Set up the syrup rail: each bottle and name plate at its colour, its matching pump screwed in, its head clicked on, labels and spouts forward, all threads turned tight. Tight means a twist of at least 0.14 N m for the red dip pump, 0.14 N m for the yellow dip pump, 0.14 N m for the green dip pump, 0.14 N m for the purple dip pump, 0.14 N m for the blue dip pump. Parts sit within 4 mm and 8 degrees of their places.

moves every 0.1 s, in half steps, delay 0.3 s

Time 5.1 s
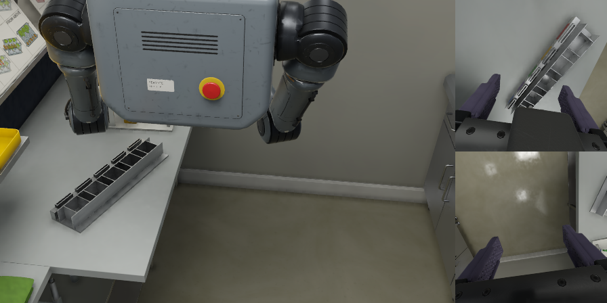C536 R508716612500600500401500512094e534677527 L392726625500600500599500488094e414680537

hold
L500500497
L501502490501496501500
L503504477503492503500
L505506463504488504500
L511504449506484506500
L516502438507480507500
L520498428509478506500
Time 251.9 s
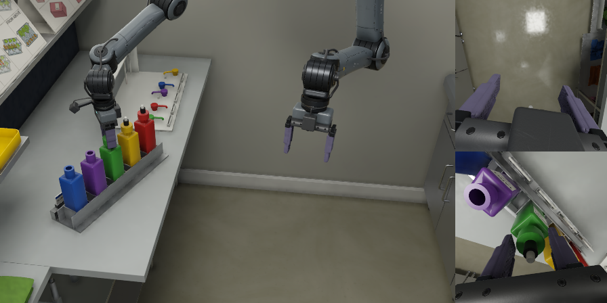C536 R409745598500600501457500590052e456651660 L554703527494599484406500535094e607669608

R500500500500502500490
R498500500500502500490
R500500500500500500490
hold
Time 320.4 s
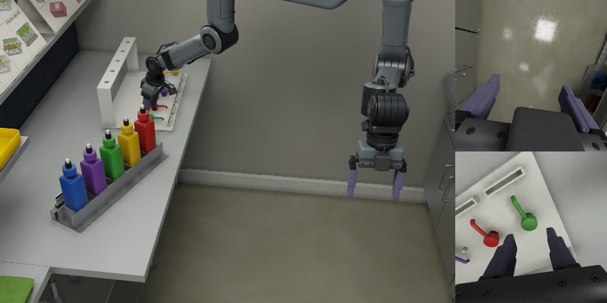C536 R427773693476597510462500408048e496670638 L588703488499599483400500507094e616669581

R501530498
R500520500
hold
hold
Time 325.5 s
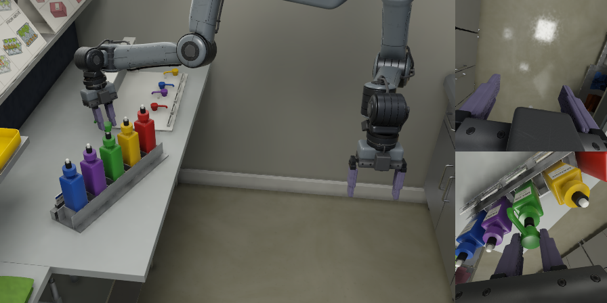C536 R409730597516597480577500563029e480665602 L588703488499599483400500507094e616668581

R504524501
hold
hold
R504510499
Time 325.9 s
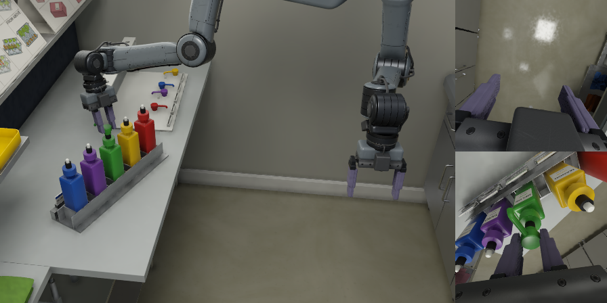C536 R409733597517597480577500563029e480666605 L588703488499599483400500507094e616668581

R504502499
R504496499
R503490499
R500486500
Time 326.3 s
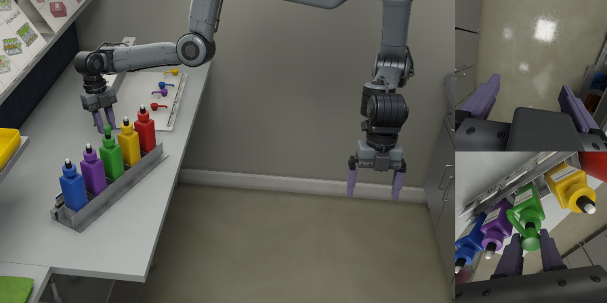C536 R409733597517597480577500563029e480666606 L588703488499599483400500507094e616668581

R496486499
hold
hold
hold
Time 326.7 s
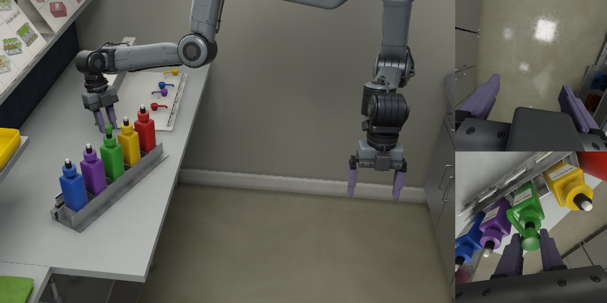C536 R410732597516597480578500563029e481666604 L588703488499599483400500507094e616669581

R499504502
R499512502
R497512501
R498506499500500500516
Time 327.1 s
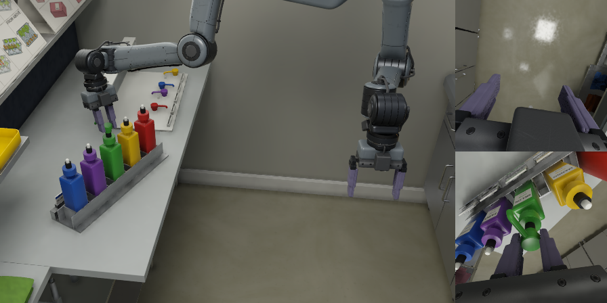C536 R410732596516597480578500563029e480666603 L588703488499599483400500507094e616668581

hold
hold
hold
hold
hold
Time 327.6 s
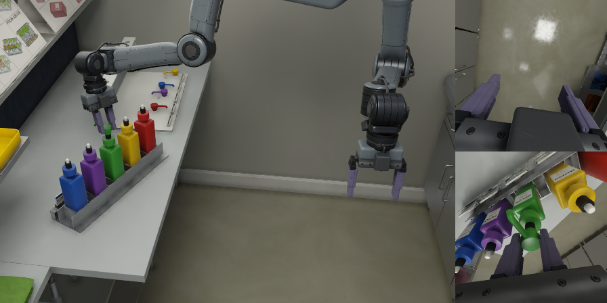C536 R409733597516597480577500563029e480666606 L588703488499599483400500507094e616668581

R500496500
R500476500
R501456498
R499456497
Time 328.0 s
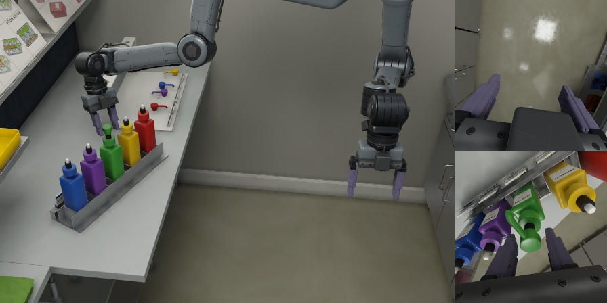C536 R410734597517597480577500563045e480667606 L588703488499599483400500507094e616668581

R500468500e507492473
R501484503e508498490
Re503500497
hold
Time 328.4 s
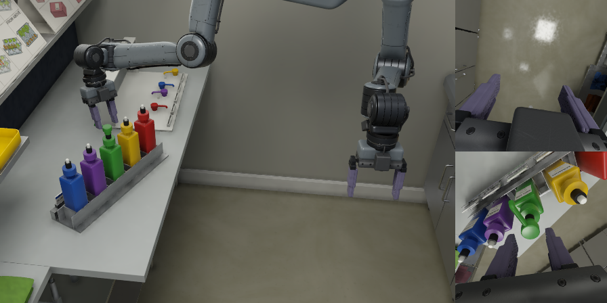C536 R409727596516597480578500563045e480664598 L588703488499598483400500507094e616668581

hold
B500499499
B498494492
B494485480
B489474465
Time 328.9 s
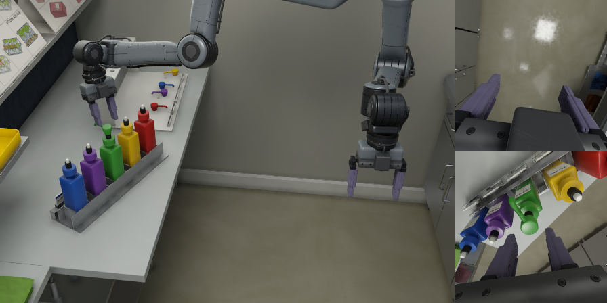C536 R410725597516597480577500563045e481664597 L588703488499599483400500507094e616669581

B485464452
B482457442
B480451434
B478448430
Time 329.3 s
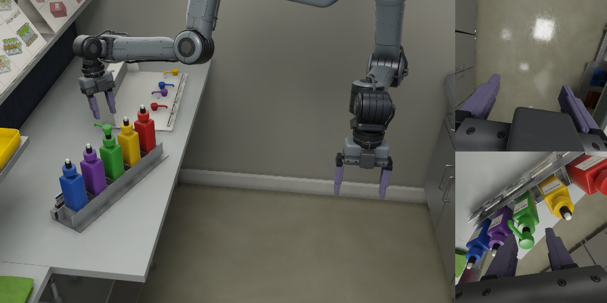C536 R405725610515597479581500559045e477664606 L577703491498598483401500513094e610669583

B477448429
B478449430
B480453435
B482458442
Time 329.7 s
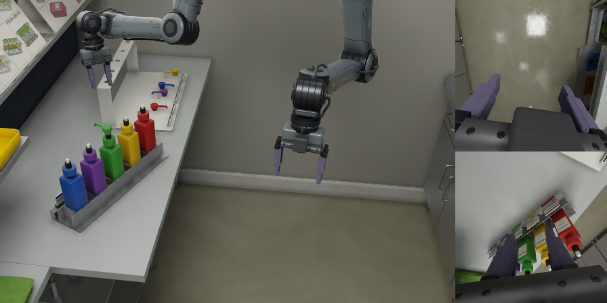C536 R395724657511597476591500542045e465664639 L541703507495599484405500532094e591669590

B486466453
B490475465
B494485480
hold
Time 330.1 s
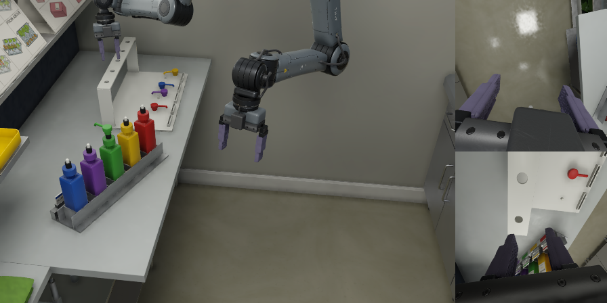C536 R395724707506597475597500523045e460664675 L508703531492599485414500550094e574669601

hold
hold
hold
hold
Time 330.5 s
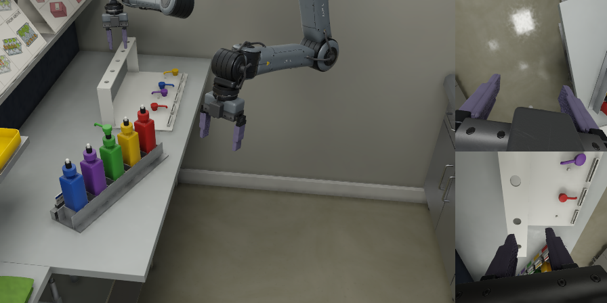C536 R398724724504597474599500516045e460664688 L498703541491599486417500556094e569669606

hold
R514514520502512498504
R529528541505522495500
R541538555507530493500
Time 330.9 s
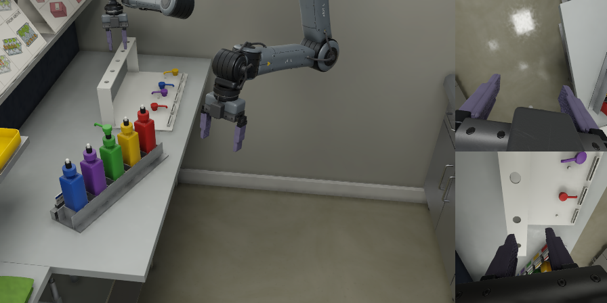C536 R398725723504597474599500516045e460664687 L498703540490599486417500556094e569669606

R542540559507534493500
R545542562509536494500
R546542566509536494500
R547542564507536495500
